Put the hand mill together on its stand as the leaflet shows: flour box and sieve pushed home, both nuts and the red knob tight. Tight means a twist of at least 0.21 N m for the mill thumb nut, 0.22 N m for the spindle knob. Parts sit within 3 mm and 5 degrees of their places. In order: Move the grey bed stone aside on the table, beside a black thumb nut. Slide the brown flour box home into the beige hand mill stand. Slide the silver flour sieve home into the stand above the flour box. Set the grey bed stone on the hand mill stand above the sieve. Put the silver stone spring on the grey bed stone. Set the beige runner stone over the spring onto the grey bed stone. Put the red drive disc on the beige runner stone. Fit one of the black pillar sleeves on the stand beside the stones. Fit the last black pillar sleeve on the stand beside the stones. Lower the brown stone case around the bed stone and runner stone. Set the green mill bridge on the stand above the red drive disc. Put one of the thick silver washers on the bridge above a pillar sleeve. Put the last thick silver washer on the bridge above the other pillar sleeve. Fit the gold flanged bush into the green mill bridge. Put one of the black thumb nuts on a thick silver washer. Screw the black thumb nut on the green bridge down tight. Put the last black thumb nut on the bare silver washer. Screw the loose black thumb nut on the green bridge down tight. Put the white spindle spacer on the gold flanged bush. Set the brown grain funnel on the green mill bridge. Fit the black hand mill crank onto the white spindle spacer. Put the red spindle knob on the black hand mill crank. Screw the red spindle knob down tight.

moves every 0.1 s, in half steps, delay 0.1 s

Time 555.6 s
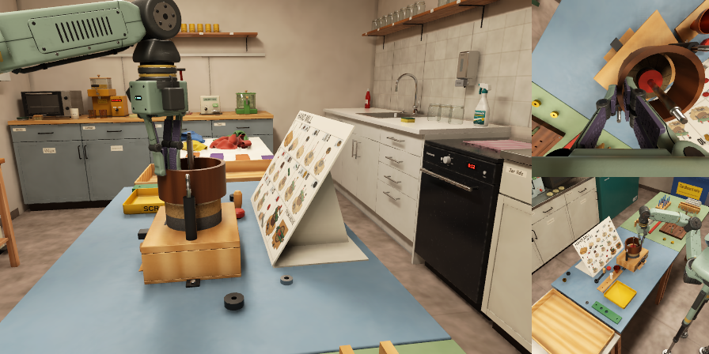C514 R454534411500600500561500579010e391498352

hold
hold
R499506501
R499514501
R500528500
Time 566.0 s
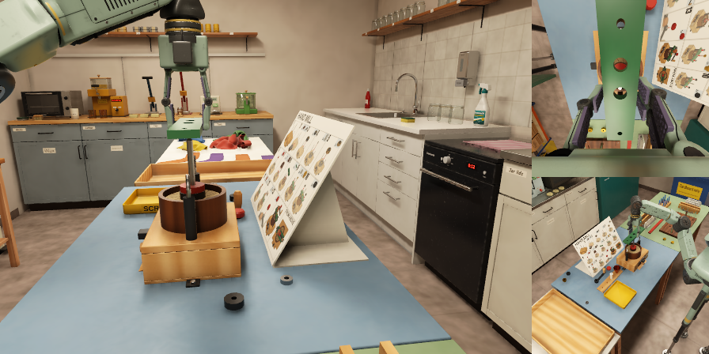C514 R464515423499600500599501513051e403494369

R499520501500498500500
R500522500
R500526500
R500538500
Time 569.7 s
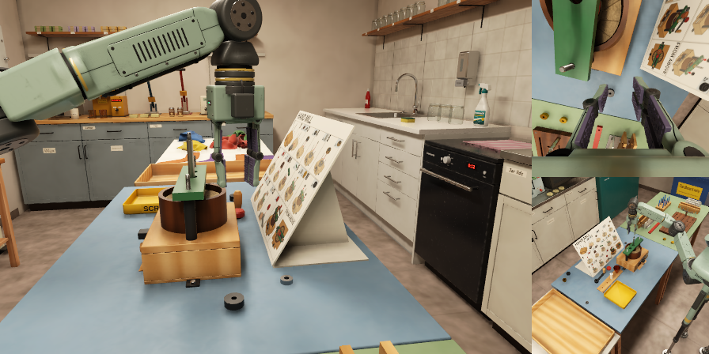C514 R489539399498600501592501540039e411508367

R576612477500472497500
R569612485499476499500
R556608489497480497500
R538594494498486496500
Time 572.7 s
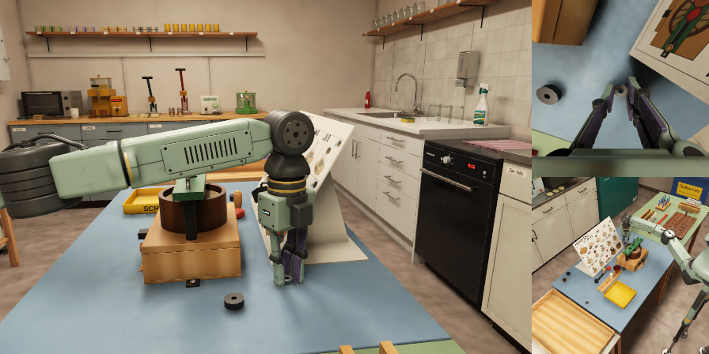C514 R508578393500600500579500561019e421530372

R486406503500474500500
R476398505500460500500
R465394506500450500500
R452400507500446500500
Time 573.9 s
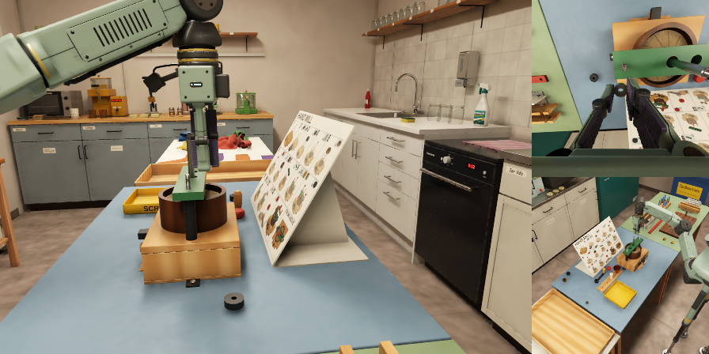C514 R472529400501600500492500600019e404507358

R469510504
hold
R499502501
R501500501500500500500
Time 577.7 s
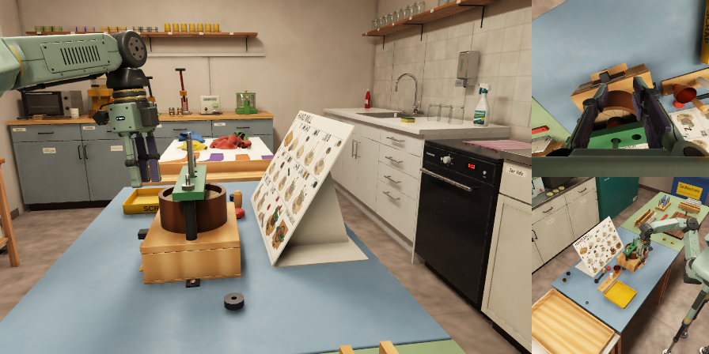C514 R437545434509600495525502597040e397502355

R521542604503522494500e574518585
R517538587501516496500e552508573
R511528565501508496500
R505514532
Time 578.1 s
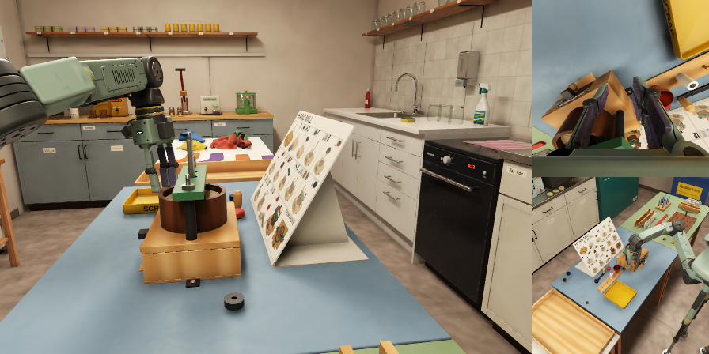C514 R440555457512599493541501591040e414505375

R503504511
hold
R500500500
hold
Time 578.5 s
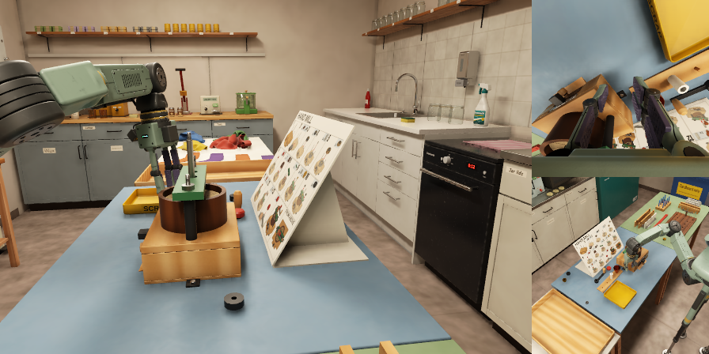C514 R441556460513599494541500591040e415505376

B502504504
R501500499500502500500 B505510510
B509518518
B512526525
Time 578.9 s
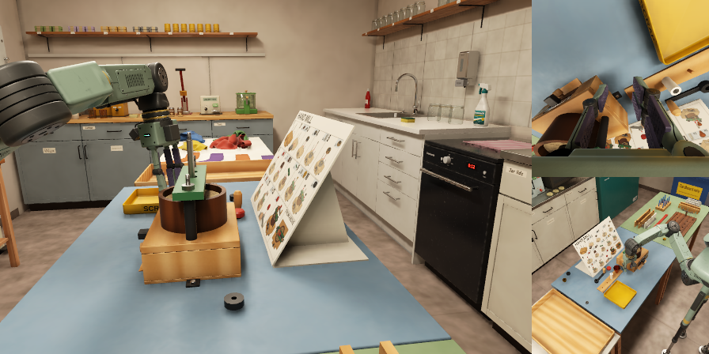C514 R441556465513599494540500592040e416505379

B514532530
B516536534
R499500501 B518538538
B519540540
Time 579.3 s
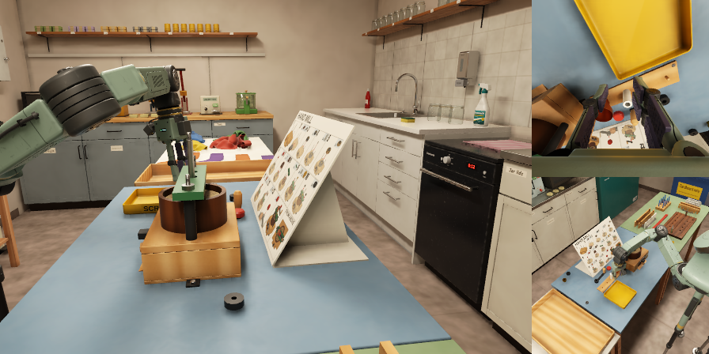C514 R442556494513599496532500595040e425505403

B518540539
B517539538
B516535535
B515532531
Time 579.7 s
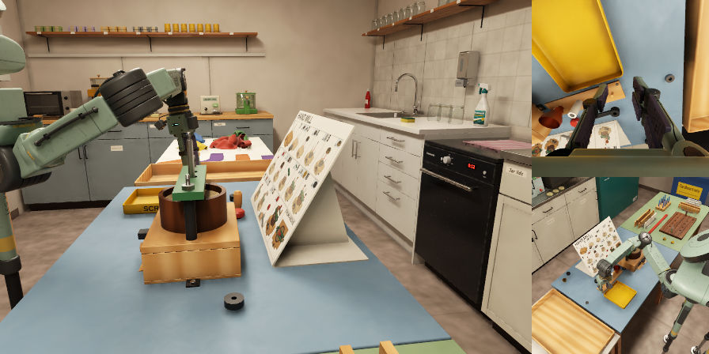C514 R440556528514599497521500598040e433505436

B512525525
B509519519
B505511511
hold
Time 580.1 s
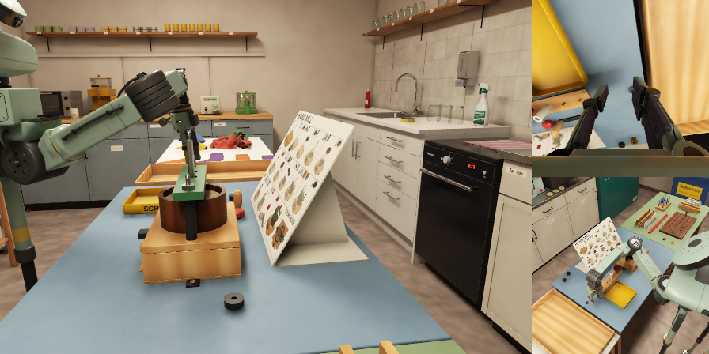C514 R437556549514599498514500599040e437505460

hold
hold
hold
hold
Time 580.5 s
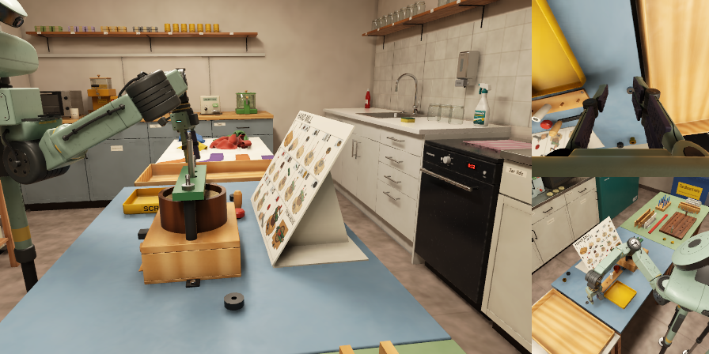C514 R437556549514599498513500599040e437505461

hold
R503500500
R517506505
R534518510
R554544515
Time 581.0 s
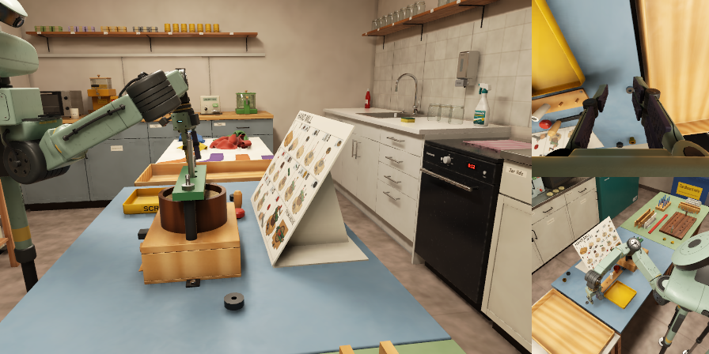C514 R438557550514599498514500599040e437505462

R569568520
R560572518
R543558513
R521532506
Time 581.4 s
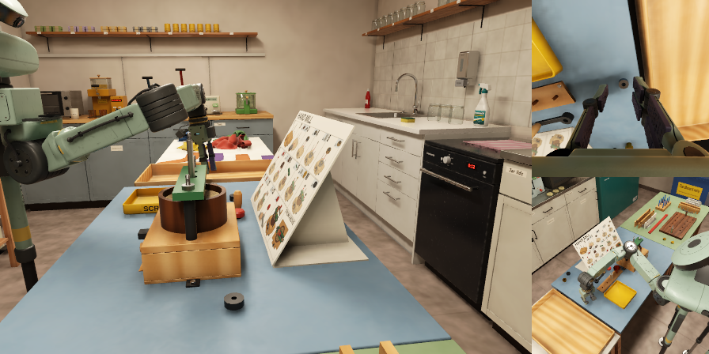C514 R451569554513599498514501599040e440513465

hold
hold
hold
hold
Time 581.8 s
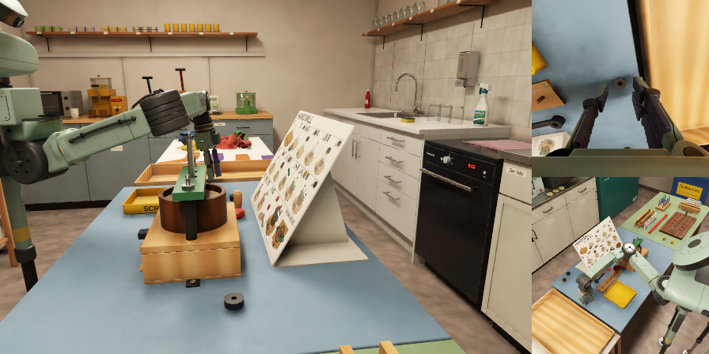C514 R453573554514599498513500599040e441515466

hold
R501514499
R501528499
R500528500
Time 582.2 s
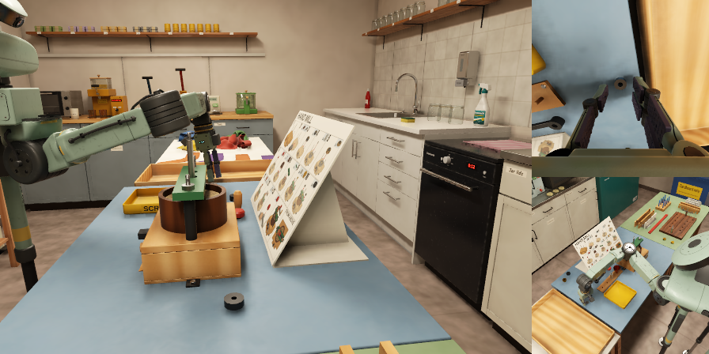C514 R453575554514599498513500599040e441515465

R500518500
hold
R500502500
R500500500500500500476
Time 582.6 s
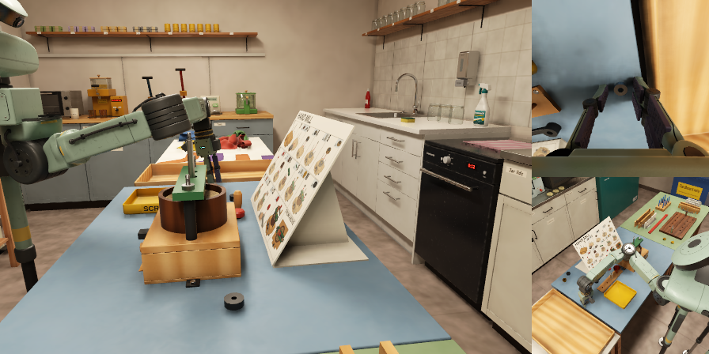C514 R453578554514599498513500599040e442517465

hold
R500500500
hold
hold
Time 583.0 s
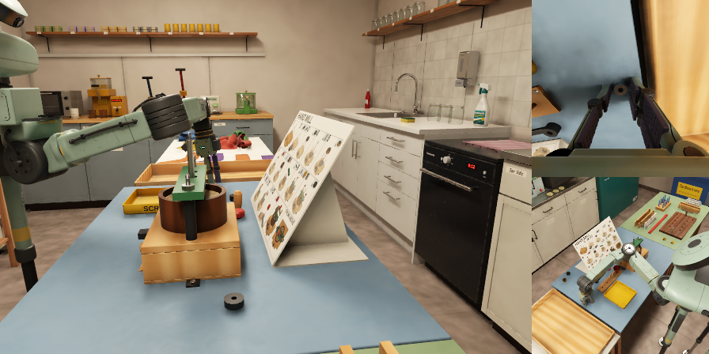C514 R453578554514599498513500599025e442517465

hold
hold
hold
R500500500500500500494
hold
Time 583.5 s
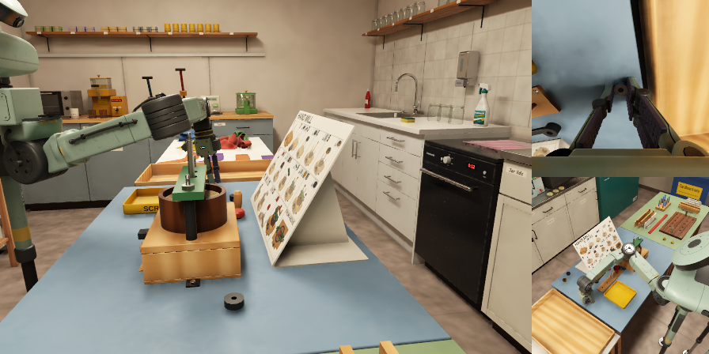C514 R453578554514599498513500599020e442517465

hold
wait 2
R501472490
R502446474
R504438440500498500500
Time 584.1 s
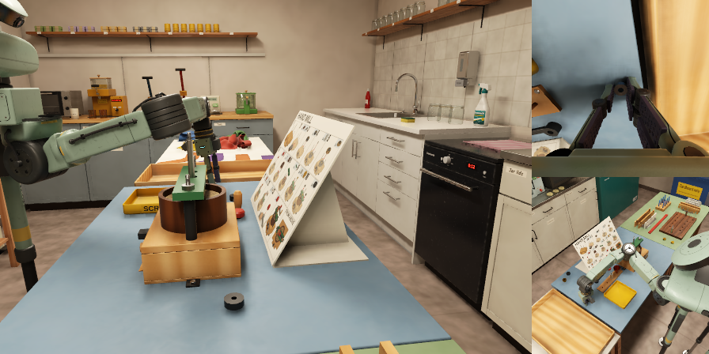C514 R454576554514599498513500599019e442516465

R504444411500496500500
R506448391500494500500
R507452384499492501500
R508452379497490500500
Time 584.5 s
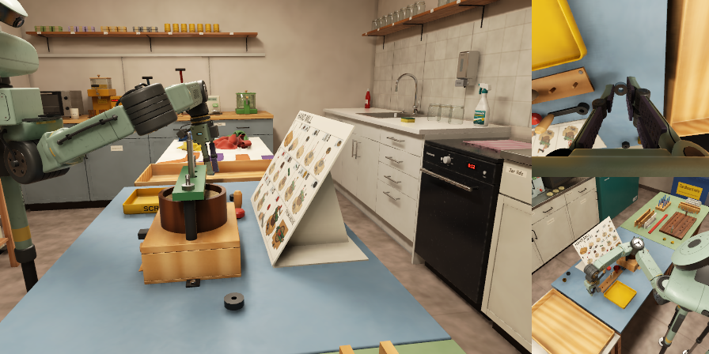C514 R454564537515599499511499599019e436511448

R507450378499490501500
R506448380499492501500
R506448382499490501500
R507448384497490500500
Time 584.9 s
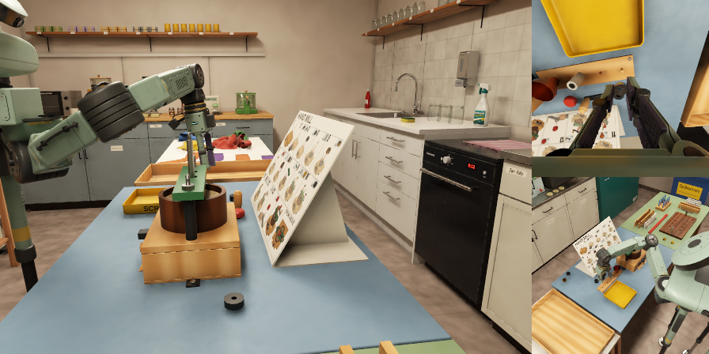C514 R456553511515599500504499600019e424511425

R508446382497490500500
R507444381499490501500e418482435
R508446382500490500500e417482442
R507448384500492500500e416478452
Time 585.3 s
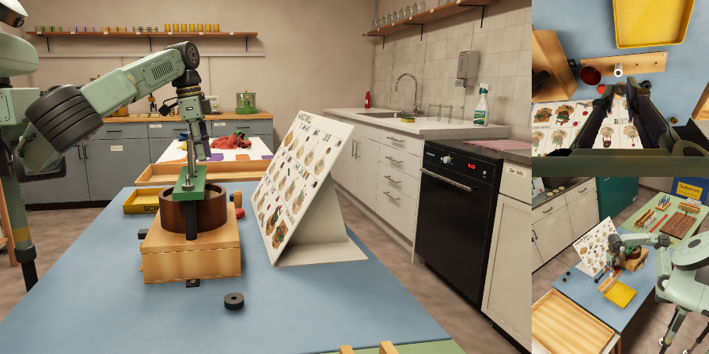C514 R457541486514599501496500600019e409512410

R508452379499492501500e421484459
R507458381497492500500e436498465
R507470387499494499500e440500471
R506484402499496499500e441490478
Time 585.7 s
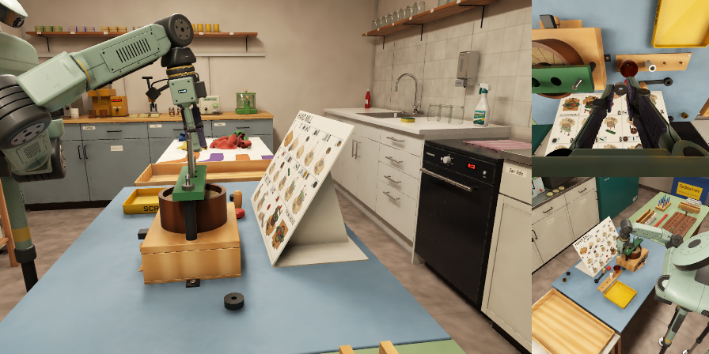C514 R459531460514599502489500599019e393509400

R503498429e458494486
R503502465
hold
hold
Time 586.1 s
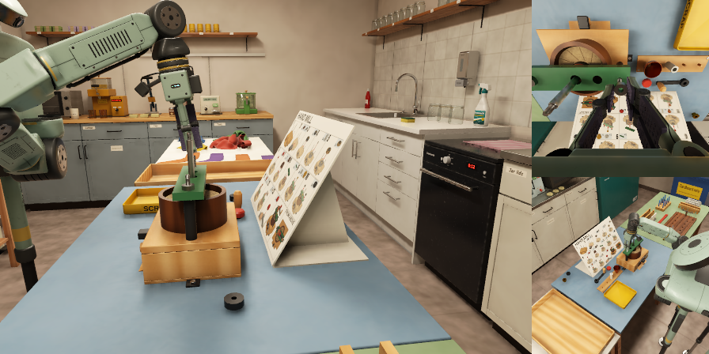C514 R459529444515599502487500599019e384509397

hold
R503506500
R504514498
R503526500
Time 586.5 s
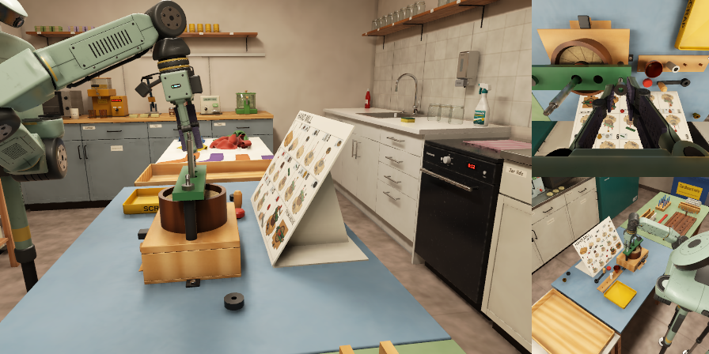C514 R460529444515599502488500599019e384509397

R500534500
R500532500
R500524500
hold
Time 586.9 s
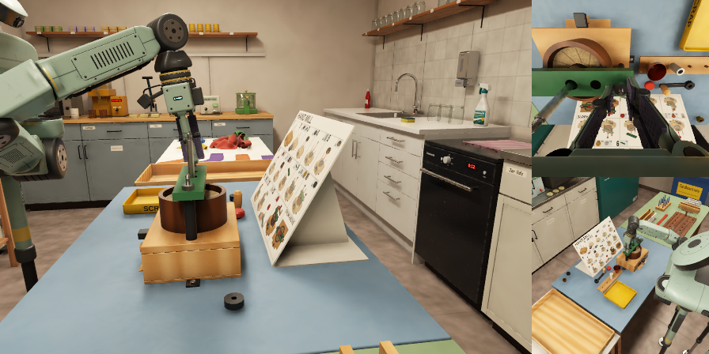C514 R460536444515599502488500599019e384512395

R500504500
hold
hold
R500500500499500501514
hold
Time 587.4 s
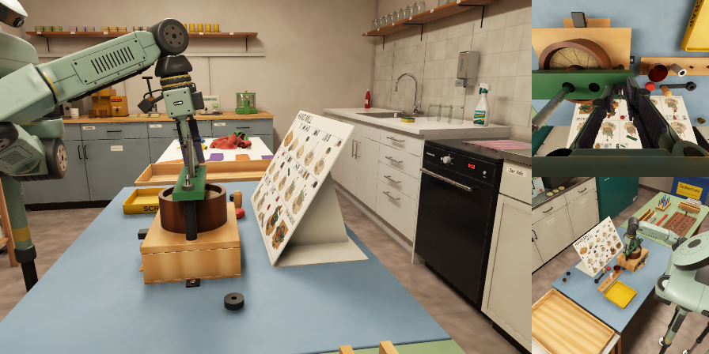C514 R460537444515599501488501599020e384513395

hold
hold
hold
hold
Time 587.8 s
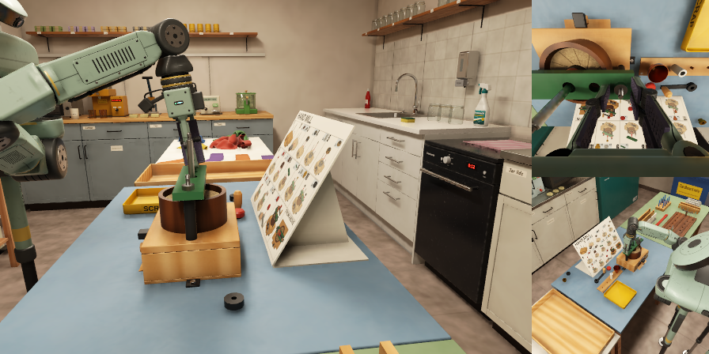C514 R460537444514599501488501599034e384513395

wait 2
R500474508500500500514
R502448518
R507448545
R511466570
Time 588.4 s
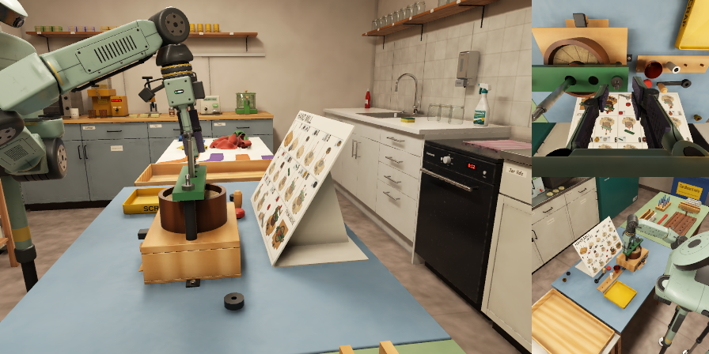C514 R460530447515599501488501599041e386510397

R515486596500500497500e544464538
R520498611e551466545
R523512619501500496500e560472550
R526522622
